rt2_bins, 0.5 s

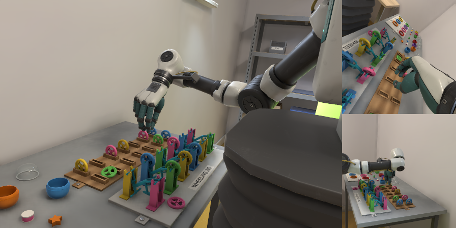R 474 -274 105, 7 4 -100, -1 100 3, 17, tips 15 31 124, 24 63 125, 6 63 125, -10 40 66, -21 39 60. Base. Camera 93 383 359, 41 -87 -26, -89 -45 10

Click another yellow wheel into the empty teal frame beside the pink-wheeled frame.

0 179 141 114 123 118 125 209 128 128 128 128 128 128 128 128 128 128 128 128 128 128 128 128 128 128
